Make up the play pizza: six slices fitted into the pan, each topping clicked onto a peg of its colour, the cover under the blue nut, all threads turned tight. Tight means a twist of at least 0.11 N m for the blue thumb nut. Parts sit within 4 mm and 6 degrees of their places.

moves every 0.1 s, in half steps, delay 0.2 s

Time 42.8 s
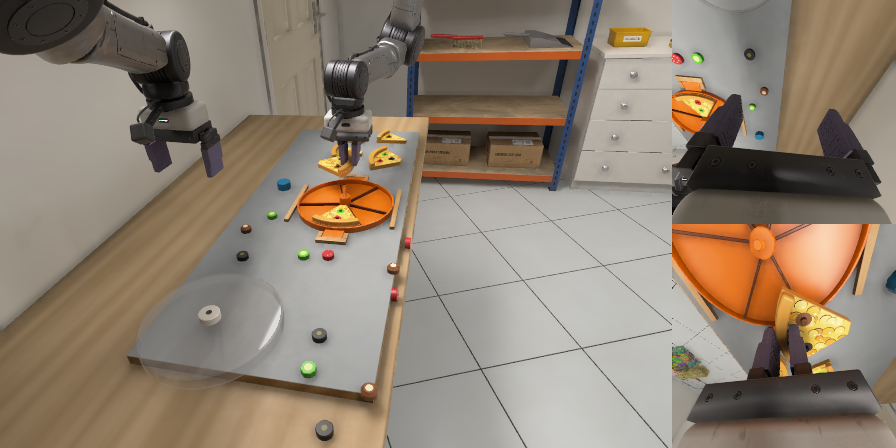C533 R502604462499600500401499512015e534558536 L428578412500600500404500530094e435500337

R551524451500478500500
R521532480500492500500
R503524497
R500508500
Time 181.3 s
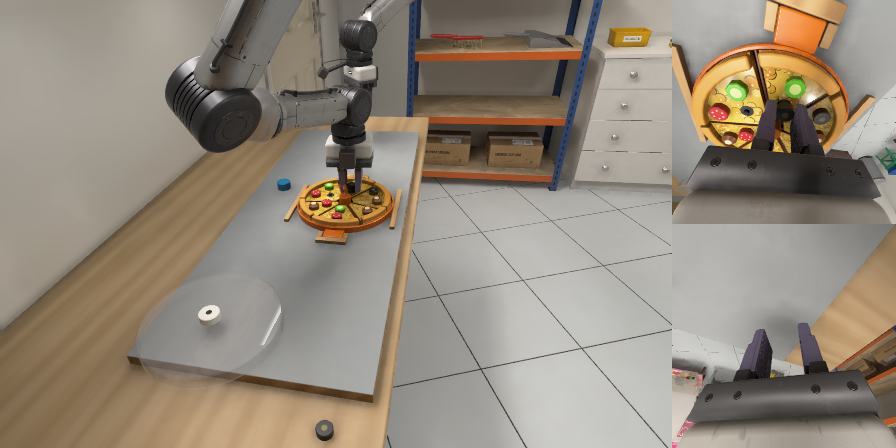C533 R507596539500600500459500591035e561510584 L497615455500600500599500485021e451545391

L500512500
L500512500
hold
hold
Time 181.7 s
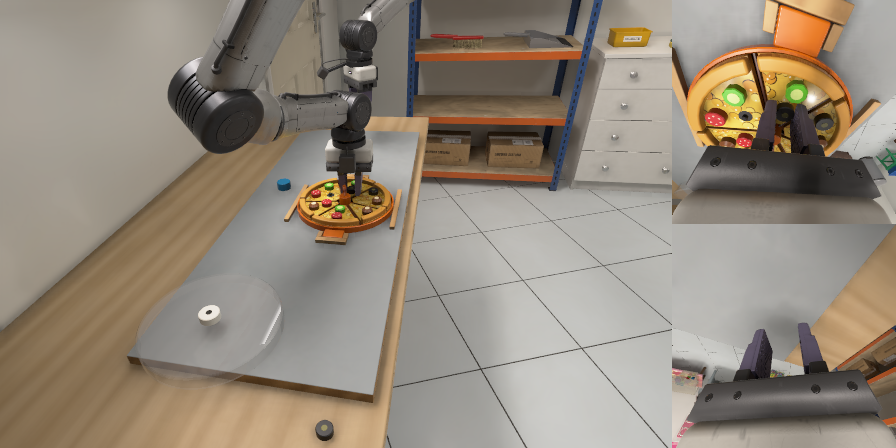C533 R506596538500600500459500591035e561510584 L497616455500600500599500485021e452545391

hold
L500506500
L500502500500500500510
L500500500500500500505
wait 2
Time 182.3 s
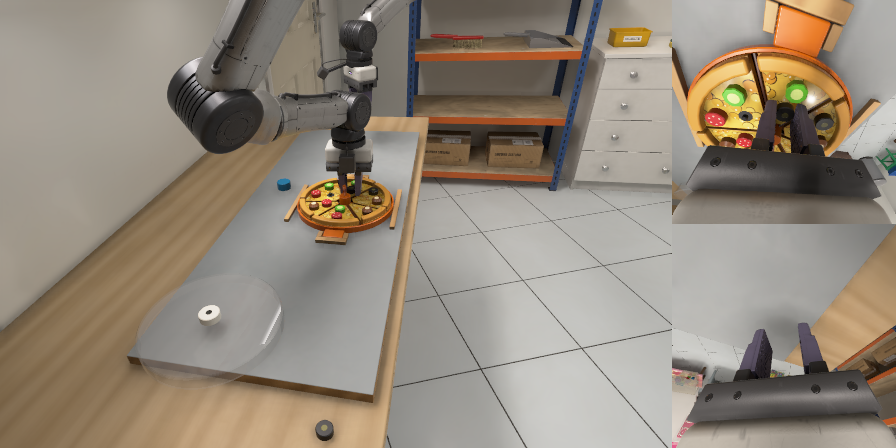C533 R507596539500600500459500591035e561510584 L497616455500600500599500485024e452545391

hold
hold
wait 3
L500484500
L500464494
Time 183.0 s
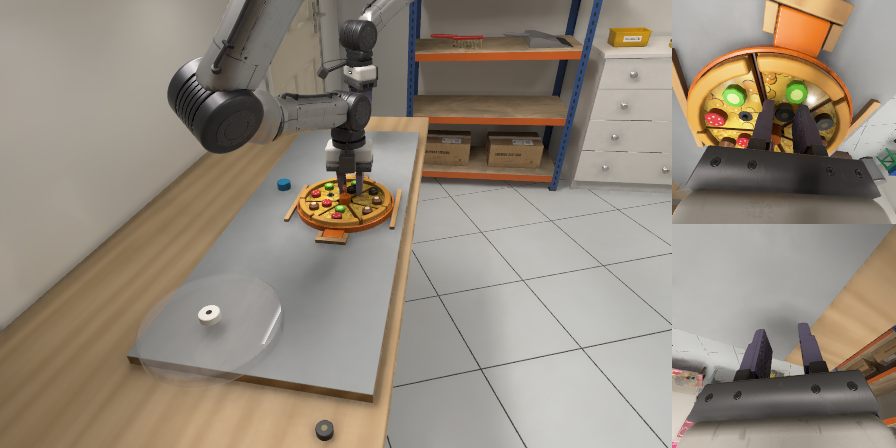C533 R507596539500600500459500591035e561510584 L497616455500600500599500485026e452545391

L497440474500498500500
L495428445500496500508
L494448410500494500500e481478416
L493478384498492501500e492476388
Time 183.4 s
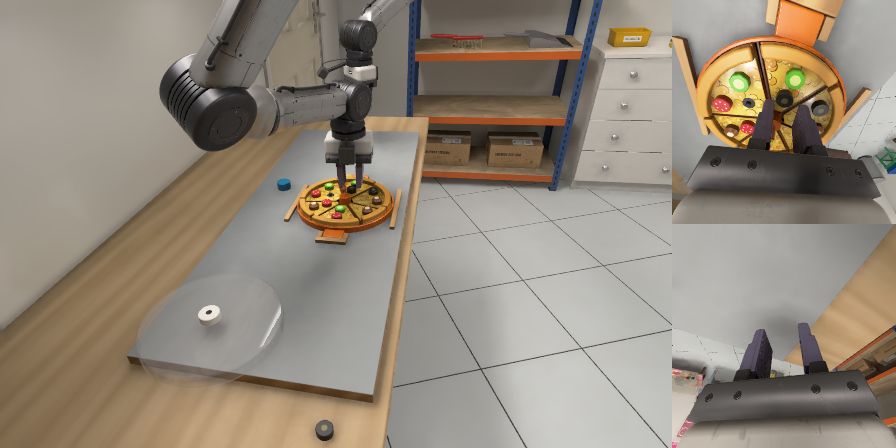C533 R507596539500600500459500591035e561510584 L497609453500600500599500486026e449543389

L493496371498488501500e501470375
L493500371500486500500e508462371
L491500372500486500500e515454369
L491500370499486498500
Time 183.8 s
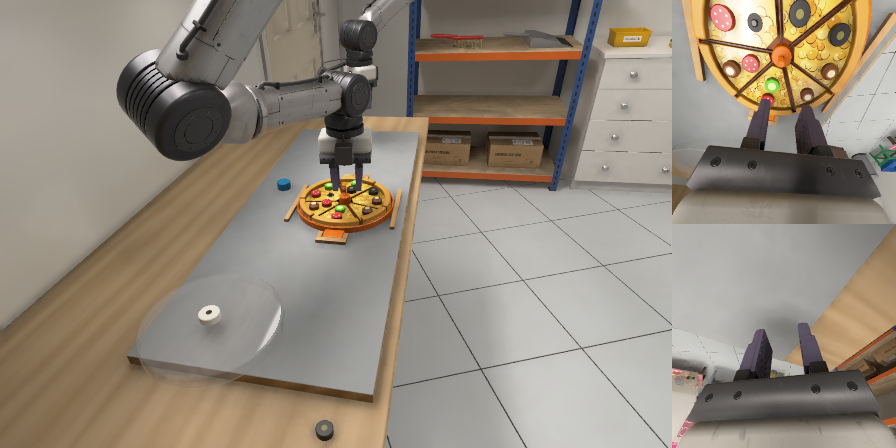C533 R507596539500600500459500591035e561510584 L495602427499600500600501493034e447535360

L491500372500484500500
L491500372500484500500
L493500371500484500500
L491502372498482501500
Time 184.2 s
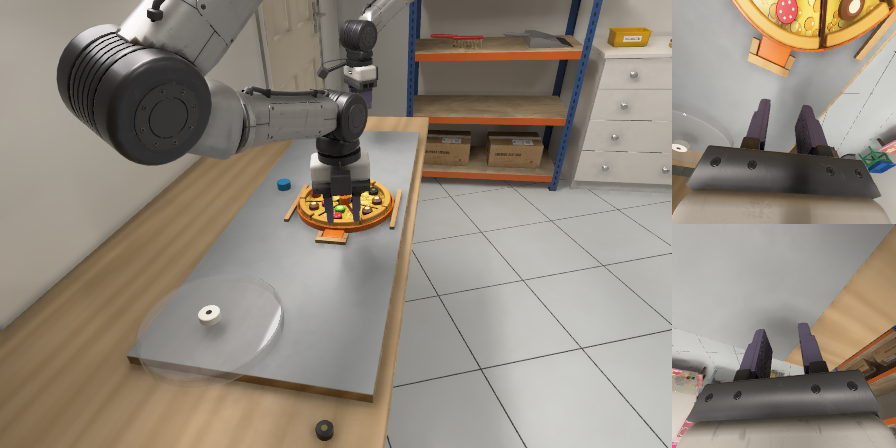C533 R507596539500600500459500591035e561510584 L492602403500600500600500503034e450525339

L491502372498482501500
L492500374500484500500e575410411
L491500372500484500500
L493500369500484500500
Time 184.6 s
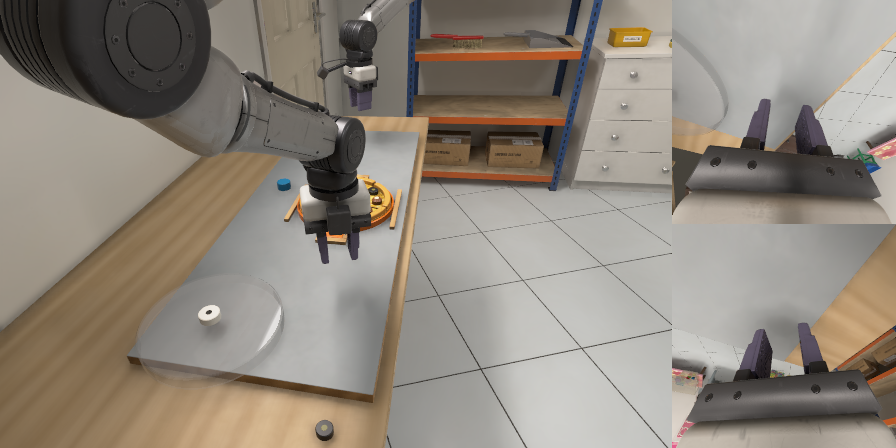C533 R507596539500600500459500591035e561510584 L490602372500600500598500518034e465502312

L489500372500486500500
L490500374500486500500
L492504374500488500500
L492512375500490500500
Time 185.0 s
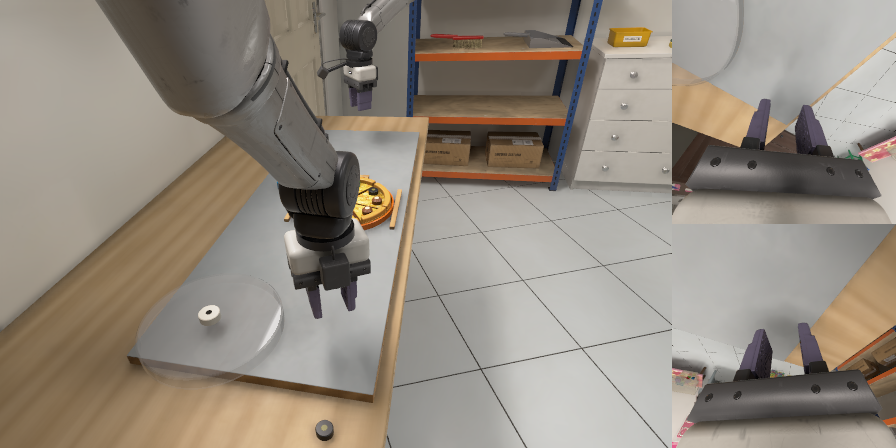C533 R507596539500600500459500591035e561510584 L488602344500600500596500528034e478485301

L493542400500492500500
L496572433
L498572469500498500500
L500550492
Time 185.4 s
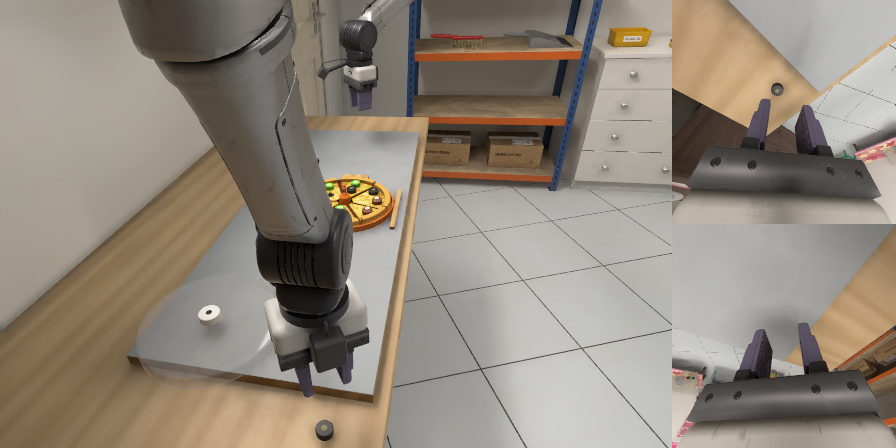C533 R507596538500600500459500591035e561510584 L486606322500600500594500535034e481481300

L500524500
hold
hold
hold
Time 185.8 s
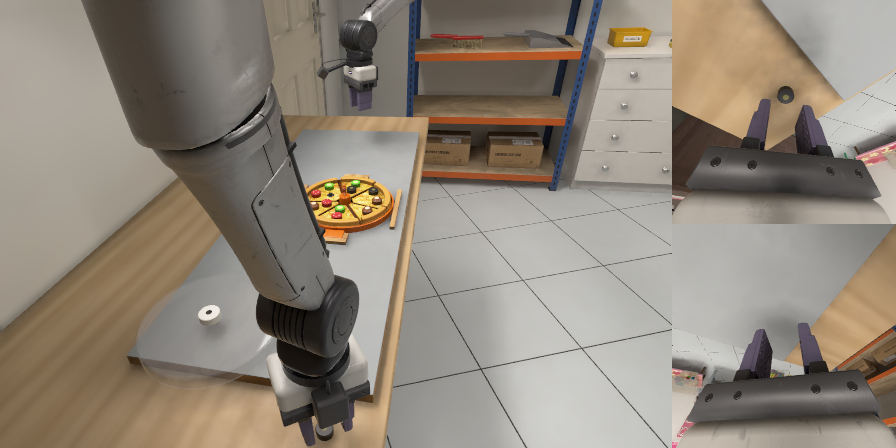C533 R507596539500600500459500591035e561510584 L486617318500600501593500536034e477491303

L500500500
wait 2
L500514500
L500528500
L500532500
L502530499
